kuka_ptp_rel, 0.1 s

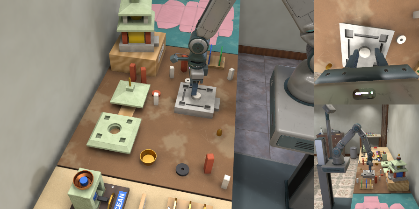R joints 3 36 2 125 -4 19 -13, 467 -9 79, 1 0 -100, 27 -96 1, 44. Torso joints 585. Base. Camera 383 860 873, 18 -67 -72, -96 -26 0

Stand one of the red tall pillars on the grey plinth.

PTP_REL {A1 0.84, A2 0.74, A3 0.43, A4 -3.85, A5 -0.23, A6 3.15, A7 -1.21}
